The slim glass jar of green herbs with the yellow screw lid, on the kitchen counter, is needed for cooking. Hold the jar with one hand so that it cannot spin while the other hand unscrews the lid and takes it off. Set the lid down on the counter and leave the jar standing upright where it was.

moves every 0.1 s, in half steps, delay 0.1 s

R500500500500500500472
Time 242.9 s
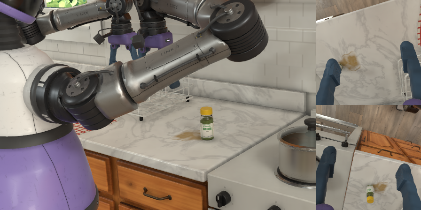C516 R494580567500600500424500565100e536538500 L468591653500600500424500565100e392553670

R501500504500508500500 L503502500499498499500
R504502510500520500500 L506504500496494498500
R509504519500540500500 L511510500489490497500
R513506529500564500500 L517514500485484495500
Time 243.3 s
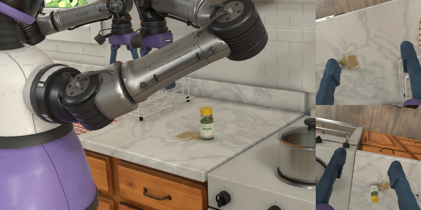C516 R495580569500600500432500574072e536537501 L469591653501600498422502563100e392553670

R517508541500582500500e492480521 L521518502479476492500
R522510549500594500500e489476527 L527524499475472491500
R526512556500600500500e491478534 L531526501471468489500
R527514560501602499500e489478538 L535528499468466489500
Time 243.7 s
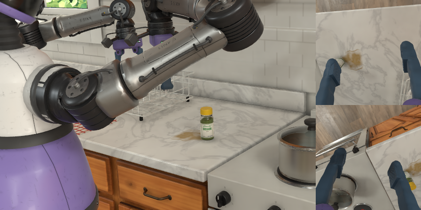C516 R499582579500600500492500600072e534534506 L475596653509598481413516546100e392559671

R528514561501604499500e489480541 L537528501468466489500
R528514561501604499500e488482542 L537528501468466487500
R528516561501604499500e485480545 L537528501468464487500
R527516563501604499500e483482546 L535530499468464489500
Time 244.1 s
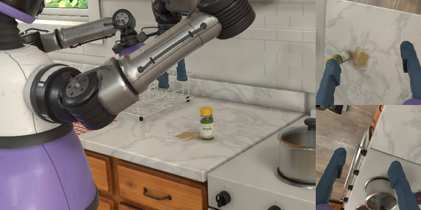C516 R505585592500600499566500575072e532529516 L483602653525589462406532514100e391568672

R527516563503602500500e482484548 L537526501466464488500
R528518561503602500500e480486549 L537528501466464488500
R528518561500604500500e478490552 L537528501466464488500
R527520560500604500500e478492555 L537528501466464488500
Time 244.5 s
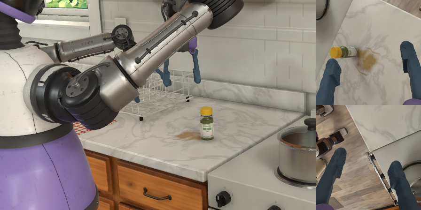C516 R512589606500600500600500504072e528526527 L491608653544574450410539479100e388578673

R525520561501604499500e478496555 L535528502466464488500
R527520560501604499500e475498557 L537526501469464488500
R527522560501604499500e476506556 L535528499469464488500
R527524560501602499500e487524556 L535526499466464488500
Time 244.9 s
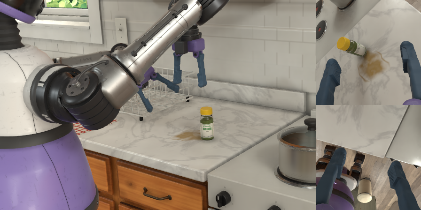C516 R518593620500600499572500430072e522525540 L500615653564557449424537446100e385589672

R527526560501602499500e492538555 L535528502466464488500
R528528559501604499500e489540555 L537530501469464488500
R526530556501604499500e487542553 L535528499469464488500
R523530553501604499500e486544555 L533526499469466488500
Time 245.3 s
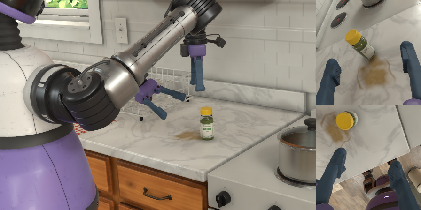C516 R524599633500600500500500400072e519532553 L508621654582538457446525419100e383600669

R522532549500602500500e482544551 L530526499471468489500
R519532543500600500500e482544545 L527524499472470491500
R515530536501592499500e484538538 L523520498478474491500
R512526527501580499500 L518516499482480493500
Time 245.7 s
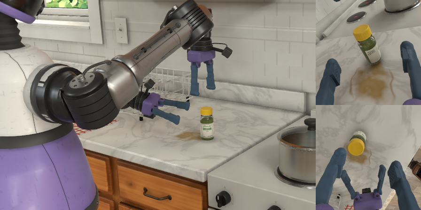C516 R529607644499600499429499429072e515542565 L514627654593523471469508405100e383608665

R509520519501562499500 L513512499486484494500
R505514511501540499500 L508508500492490497500
R503508506501522499500 L504504499496496498500
R501502501500508500500
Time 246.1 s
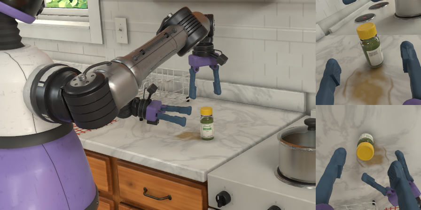C516 R530611648500600500407500464072e512547570 L517629654596517479479500402100e384612663

hold
hold
R500502500500500500484 L503502500
R501508504 L516508496
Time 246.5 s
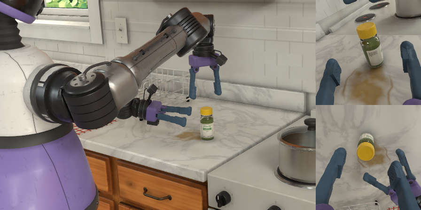C516 R530611648500600500406500465072e512548570 L517629654596517479479500402100e384613663

R503514509 L531514489
R503524509 L547520486
R503532506 L558524483500498500475
R503536503 L561522483
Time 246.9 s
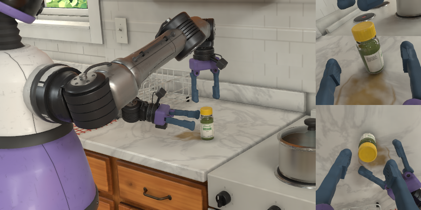C516 R531615649500600500406500466056e511551572 L525633651596517479479500402100e391615658

R501536501 L558518486501498501462
R500532500 L544512491
R500526500 L528506495500500500460
R500518500 L511502497500500500460
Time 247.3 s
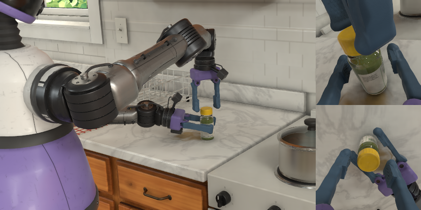C516 R531622649500600500406500465056e511555573 L536636648596518480479500402057e403618649

R500512500 L503500500500500500460
R500506500 L500500503500500500490
L500500500500500500490
L500500500500500500490
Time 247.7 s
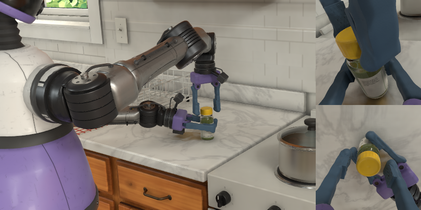C516 R531625649500600500406500465056e512556573 L537636648596518479479500402034e405618647

R500500500500500500460
R500500500500500500460
R500500500500500500460
hold
R500500500500500500460
R500498500500500500490
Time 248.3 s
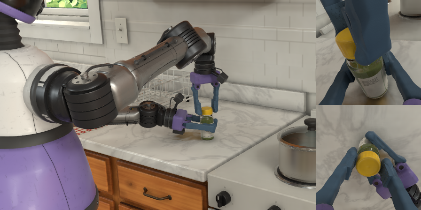C516 R531625649500600500406500465038e512556573 L537636648596517479479500402034e405618647

R500498500500500500490
R500498500500500500490
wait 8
R500498500500484500500
R500498500500466500500
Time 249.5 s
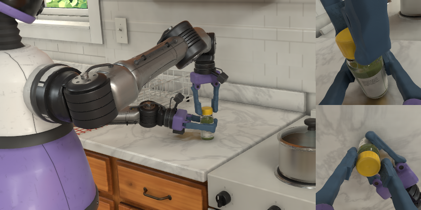C516 R531625649500600500407500464037e512556573 L537636648596517480479500402034e405618647

R499498499500442500500
R499496499500422500500e510510493 L499500499500502500500
R500498500500404500500
R500498500500392500500
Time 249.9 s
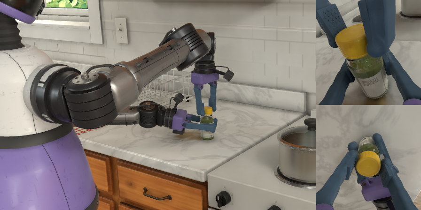C516 R531624649500600500435500424037e513557572 L537636648597517481480500402034e405618648

R500498500500388500500
R499498499500388500500
R500496500500390500500
R500498500500388500500
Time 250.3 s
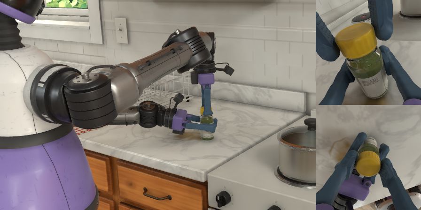C516 R531624649500600500514500401037e514559571 L537636648596517480480500402034e405618647

R500498500500388500500
R499498499500388500500
R499496499500388500500
R499496499500388500500
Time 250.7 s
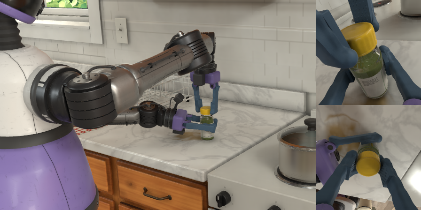C516 R531624649500600501585500447037e515561571 L537636648596517480480500402034e405618647

R500498500499388499500
R500498500499388499500e497498503
R501498499500388500500
R501496499500386500500
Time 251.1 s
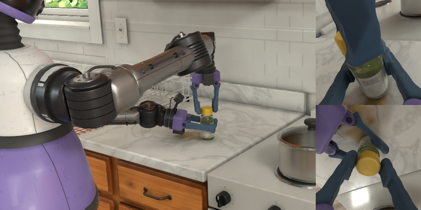C516 R531624650500600501595500530037e515561571 L537636648596517480480500402034e405618647

R501496499499388499500
R501498499499390499500
R501498499500388500500
R501496499500388500500
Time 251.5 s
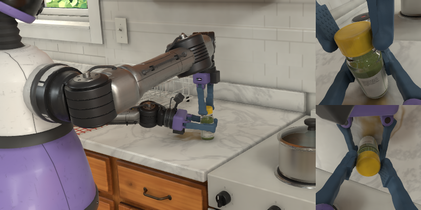C516 R531624650500600500539500592037e515563571 L537636648596518480480500402034e405618647

R501496499499388499500
R501498499500388500500
R501498499500388500500
R501496499500392500500
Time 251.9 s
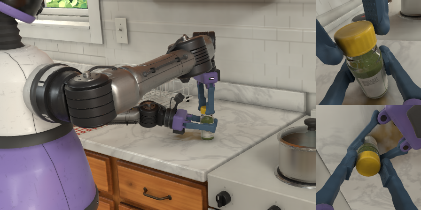C516 R531624649500600500455500589037e516564571 L537636648596518480480500402034e405617647

R500498500500412500500
R500498500500436500500
R500492500500466500500
R500484500500490500500
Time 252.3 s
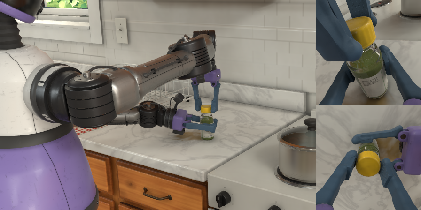C516 R531623649499600500412500548037e516564571 L537636648596517480480500402034e405618647

R500476500
R500474500
R499484501
hold
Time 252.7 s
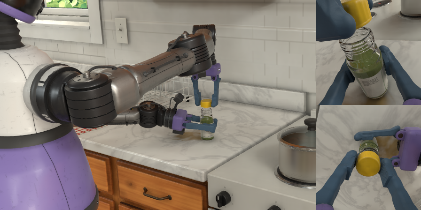C516 R531618649500600500412499547037e516562571 L537636648596517480480500402034e405618647

hold
hold
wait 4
R504498490500504500500 L500500500500500500540
R508496479500510500500 L500500500500500500540
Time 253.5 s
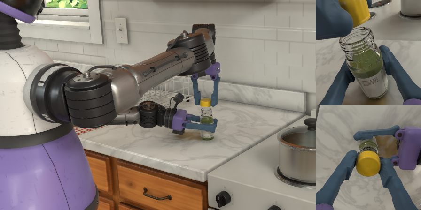C516 R531618649499600500412500547037e515562571 L537636648596517480480500402034e405618647

R514494462500516500500e536478457 L501500499500500500540
R518496447500522500500 L497500500500500500534
R523508440500528500500 L486496503
R523524440499532501500 L470492506
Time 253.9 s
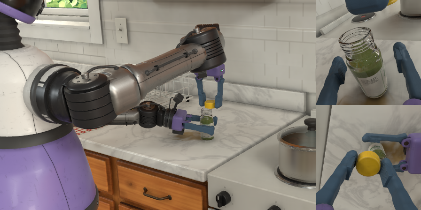C516 R534617640500600501420500559037e523558562 L537636648596517480480500402081e405618647

R517542454499532501500 L447488512
R512558466499530501500 L427482517
R506566480500530500500 L418476518
R504568490500528500500 L416470516
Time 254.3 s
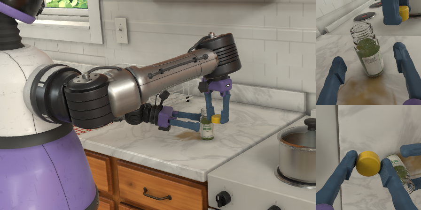C516 R538628630500600500436500577037e531560552 L524633651596518480480500402081e393616657

R503562494500524500500 L420466515
R502554496500524500500 L428466514
R500544497500520500500 L446472510
R500536500500514500500 L466480505
